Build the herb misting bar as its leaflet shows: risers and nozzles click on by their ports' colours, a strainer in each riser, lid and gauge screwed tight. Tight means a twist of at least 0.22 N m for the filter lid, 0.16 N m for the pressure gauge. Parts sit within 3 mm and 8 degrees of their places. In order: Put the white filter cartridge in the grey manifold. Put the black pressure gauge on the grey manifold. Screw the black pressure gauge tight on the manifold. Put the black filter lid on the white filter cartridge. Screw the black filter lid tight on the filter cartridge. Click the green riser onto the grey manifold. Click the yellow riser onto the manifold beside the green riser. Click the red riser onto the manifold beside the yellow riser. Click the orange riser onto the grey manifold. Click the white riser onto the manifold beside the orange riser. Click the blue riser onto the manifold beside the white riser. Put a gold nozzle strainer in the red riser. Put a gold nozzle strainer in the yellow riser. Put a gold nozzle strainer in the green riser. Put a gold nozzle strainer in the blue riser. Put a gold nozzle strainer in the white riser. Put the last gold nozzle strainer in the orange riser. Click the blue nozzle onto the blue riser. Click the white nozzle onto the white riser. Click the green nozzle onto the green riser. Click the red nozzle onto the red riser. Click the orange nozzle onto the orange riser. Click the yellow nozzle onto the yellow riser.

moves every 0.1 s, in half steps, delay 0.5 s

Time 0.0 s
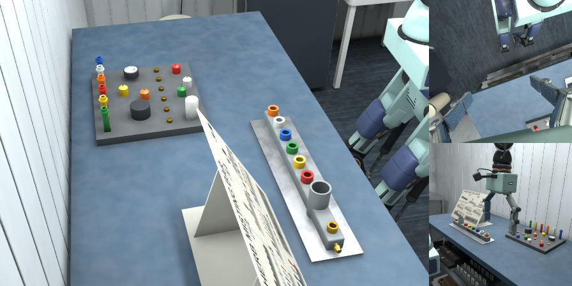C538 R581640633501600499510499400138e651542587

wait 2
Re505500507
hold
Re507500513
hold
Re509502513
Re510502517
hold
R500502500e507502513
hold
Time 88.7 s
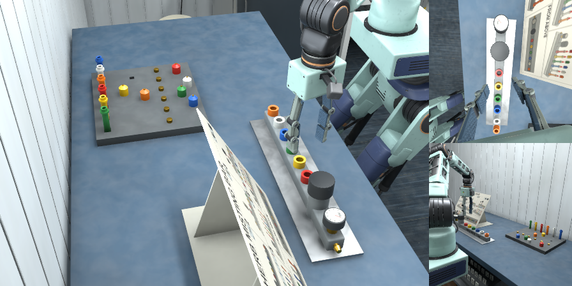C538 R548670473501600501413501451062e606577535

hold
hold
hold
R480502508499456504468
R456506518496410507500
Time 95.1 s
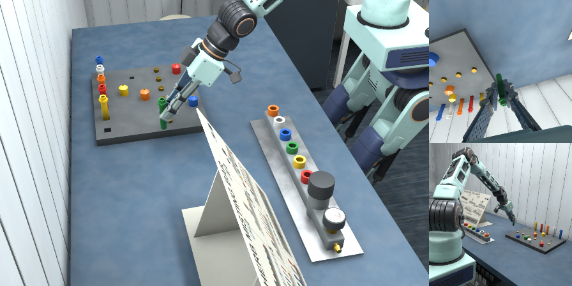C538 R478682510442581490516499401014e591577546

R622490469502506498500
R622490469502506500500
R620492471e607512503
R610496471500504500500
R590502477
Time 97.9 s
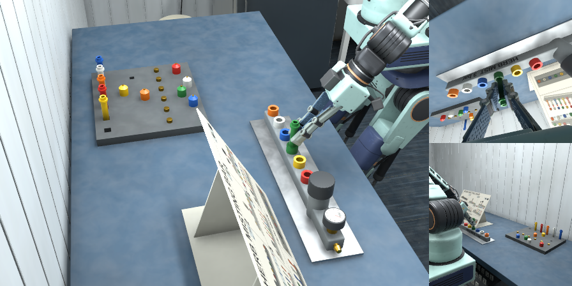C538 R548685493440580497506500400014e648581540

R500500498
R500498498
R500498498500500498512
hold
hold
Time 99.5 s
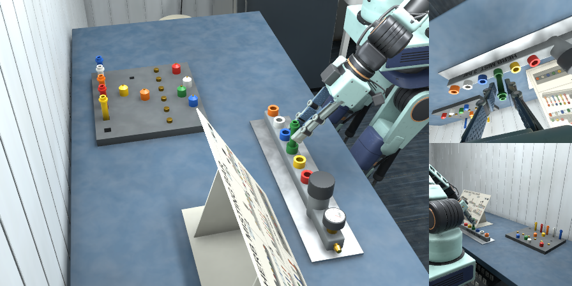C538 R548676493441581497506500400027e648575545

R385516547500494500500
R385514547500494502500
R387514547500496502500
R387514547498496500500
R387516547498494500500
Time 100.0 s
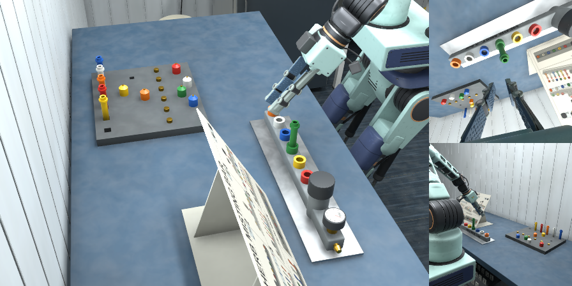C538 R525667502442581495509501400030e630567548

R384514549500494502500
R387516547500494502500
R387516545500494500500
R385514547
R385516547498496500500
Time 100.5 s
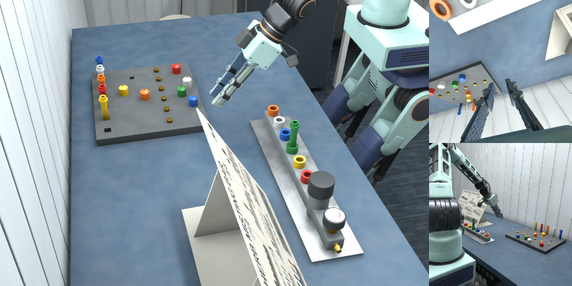C538 R493672515443582492513500401030e602567551

R387518545498494500500
R392520542498494502500
R407532529500496502500
R424542514
R451542501
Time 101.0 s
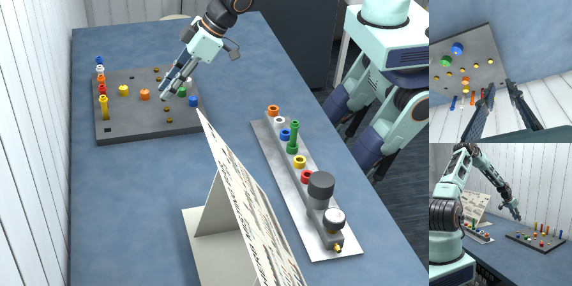C538 R465675527443582490517500401030e575575560

R472532497
R489516494
R499506496
hold
hold
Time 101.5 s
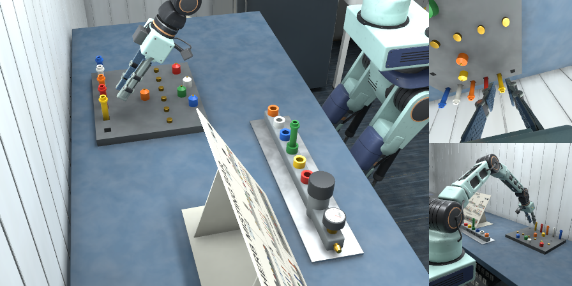C538 R439685535444582488520500402030e555591567

hold
hold
R492510498
R484522497
R480532496
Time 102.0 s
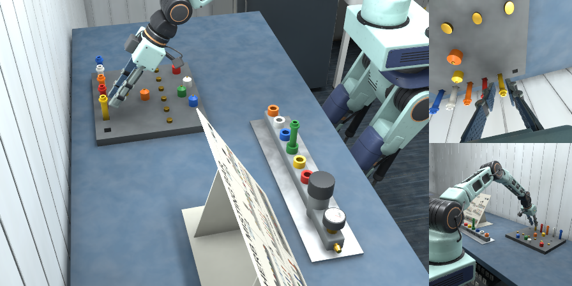C538 R437687535443581488520499402030e554593567

R478528496500498500500
R482522497
R488516498
R496508497
R498504500
hold
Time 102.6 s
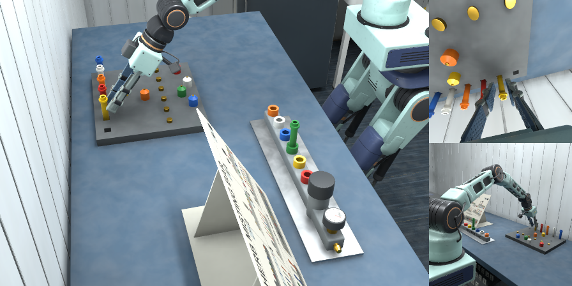C538 R434692534443582488520499402030e551600567

R500500500500500500470
hold
hold
hold
hold
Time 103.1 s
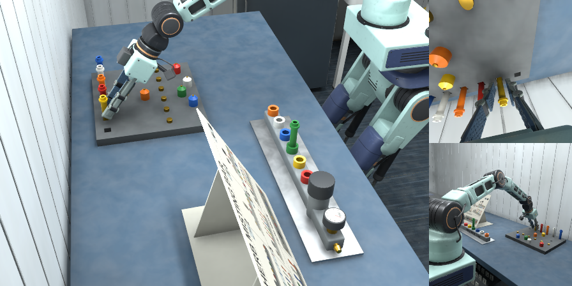C538 R432695533443582487521499402030e549604567

hold
hold
hold
R500478500
R506456499
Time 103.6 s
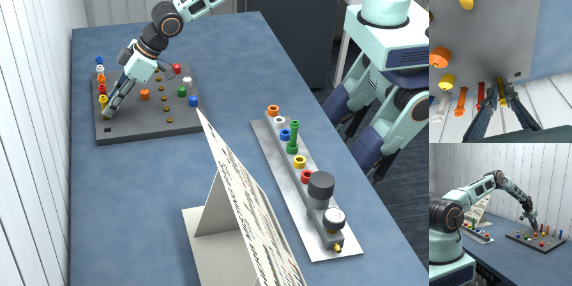C538 R432695533443581487521499402015e549604567

R536450485500502500500
R569462469
R596474456500504500500e577432450
R610484450500506500500
R614488447
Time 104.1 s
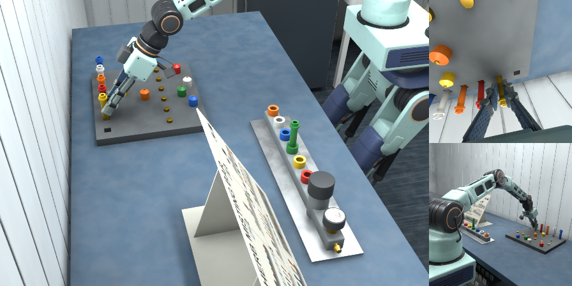C538 R433688533443581487521499402014e550600567

R614488449502504498500
R616488449500506498500
R616490447500506498500
R616490447
R617490445502504498500
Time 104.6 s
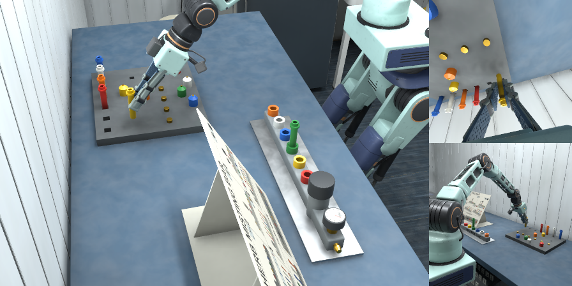C538 R461682520442581489518499402014e571583556

R614488447500506500500
R614488447500506500500
R614490449
R614490447502504498500
R614490447502506498500
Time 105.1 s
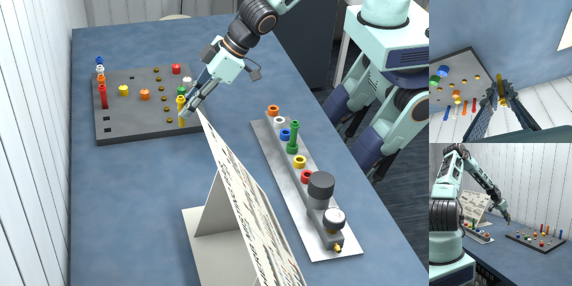C538 R489679508442581491514500401014e598575545

R616488447
R614488447500504500500
R612492449500504500500
R599502454500504500500
R578516466
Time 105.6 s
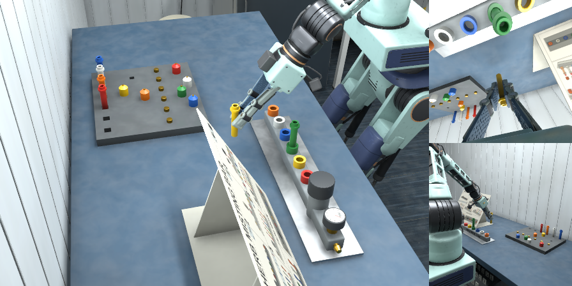C538 R521676494442581494510500400014e626575540

R545526480
R516532491
R502522498
hold
R500498500500500500500
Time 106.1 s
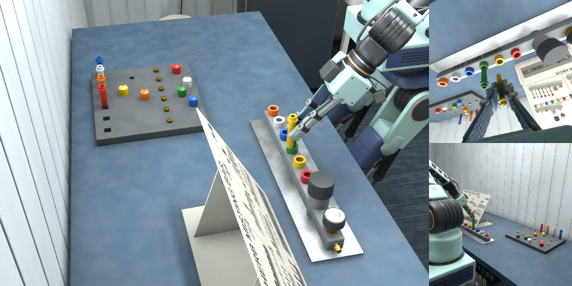C538 R548675482441581496506500400014e646580540

hold
R498502500
R500508500
R500512498
R500516498
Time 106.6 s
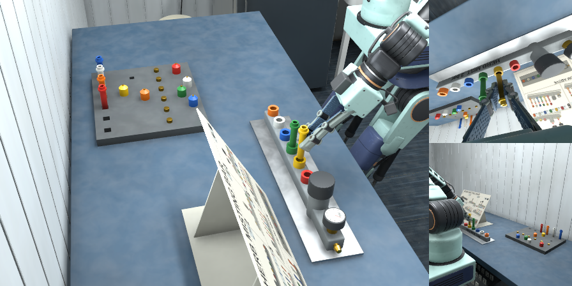C538 R551680481441581496506500400014e647583539

R500520500
R500522500
R502524500
R502524500
R502524500
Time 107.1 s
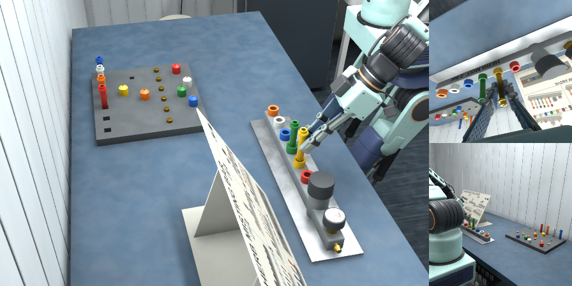C538 R551682480441581497506500400014e647584538

R500526500
hold
hold
R500512500
R500500500
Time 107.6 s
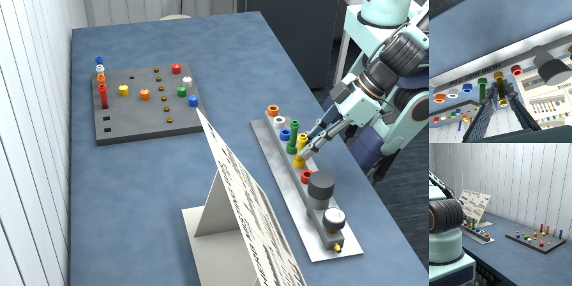C538 R551686480440580496506500400014e648587536

R500498500
R500498500500500498512
hold
hold
hold
hold
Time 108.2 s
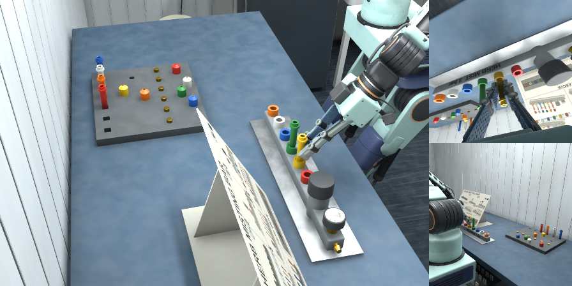C538 R550686480441581496506500400014e647586537

hold
R500478500e507494505
R500452500
R492424500
R473410503500498498503
R441426521
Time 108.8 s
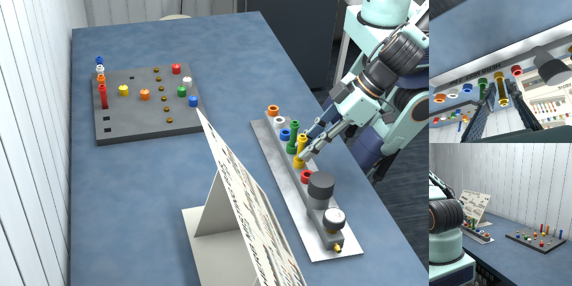C538 R551685480441581496506500400027e647586537

R410454541500498498500
R394484554500496498500
R390500562501496496500
R391506566500496498500
R391506566500496498500
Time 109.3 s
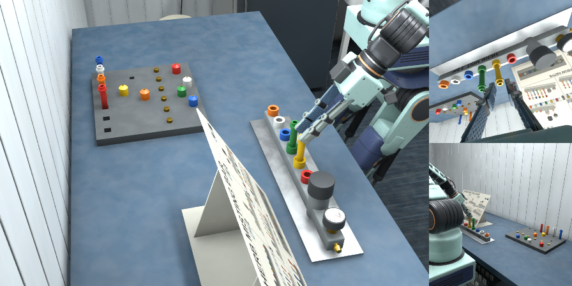C538 R547668481442581495508500400028e643576542

R394506565500496498500
R389506566500496498500
R390506564500496498500
R391506566500496498500
R391506566498496498500
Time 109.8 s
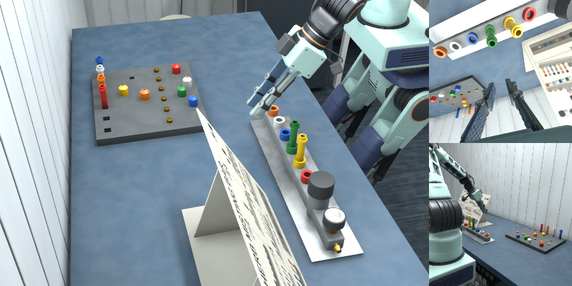C538 R515666498445583494511500401030e621569546

R394506565498496498500
R391506566500496498500
R389506566500496498500e410530533
R391506566500496498500
R393506567500496498500
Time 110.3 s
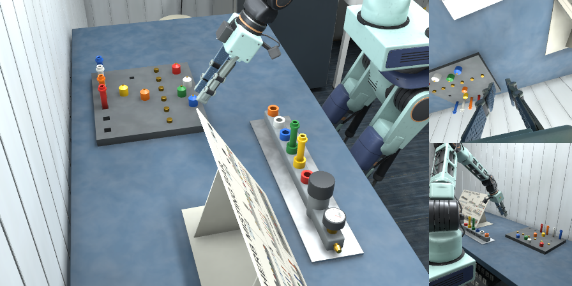C538 R488667514447584493514500401030e594568553

R391506566498498498500
R394508563498498498500
R404516552500496500500
R421524538500496500500
R445530520
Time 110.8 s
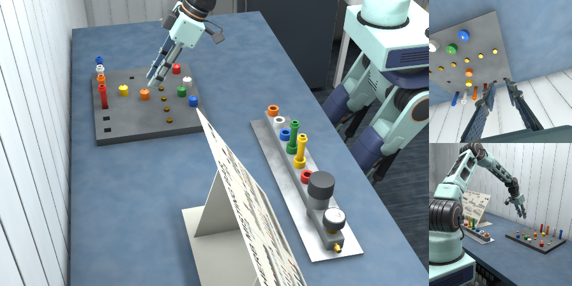C538 R455669534450586491518500402030e569577563

R469528502
R489514496
R496504497
hold
hold
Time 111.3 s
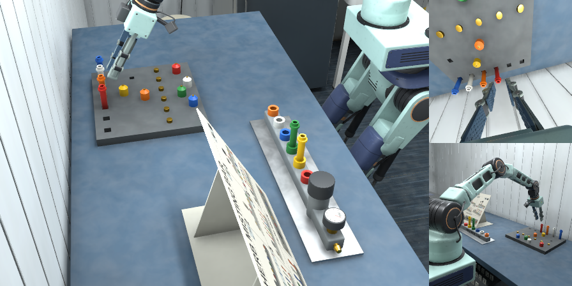C538 R433674547453588490520499402030e549596573

R494510499
R486520497
R486526497
R488520498
hold
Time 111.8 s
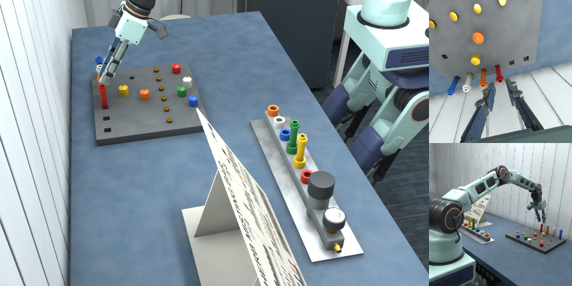C538 R430677546452587489520499402030e548599573

R498502500
hold
R500500500500500500470
hold
hold
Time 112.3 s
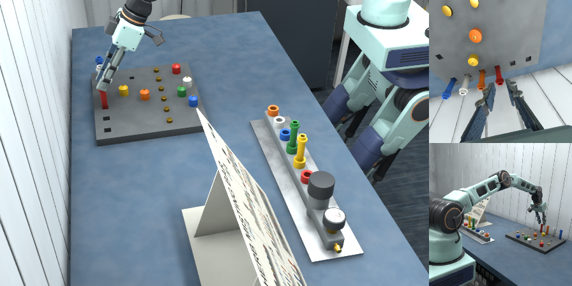C538 R427682546452587489520499402030e545605574

hold
hold
hold
hold
hold
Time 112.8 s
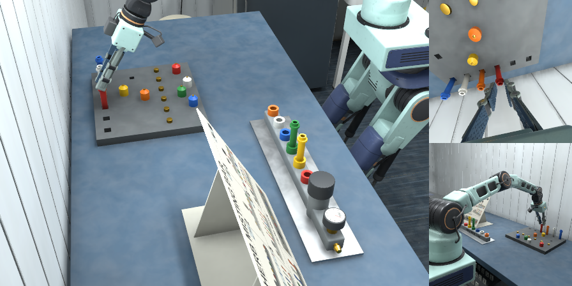C538 R427682546452587489520499402015e545605574

R500478500
R505458497
R534452480500496500500
R565462460500492500500
R591474442500490500500
R603486435500490500500
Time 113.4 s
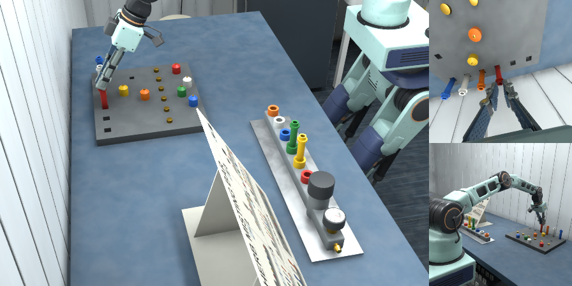C538 R427680546452587489520499402015e545604574

R607492433500488498500
R609494434502488498500e573442472
R607494433500488498500e572450473
R607492433500488498500
R604492435500486498500
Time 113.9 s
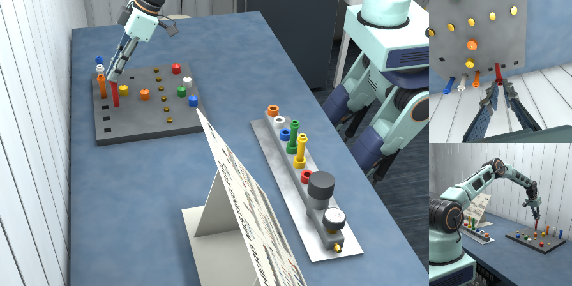C538 R442671536452587486527499404015e560584568

R607492433500486498500
R607492433500488498500
R605492431500488498500
R607492431500488498500
R605492433502488500500
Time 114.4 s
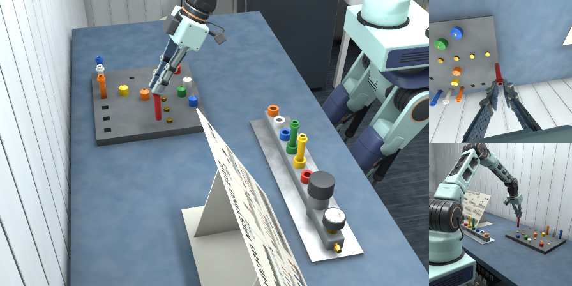C538 R475669516454586480539499408015e580569562

R607490433500486500500
R607492431500486498500
R607492433500488498500
R607492433500488500500
R607490431500486500500
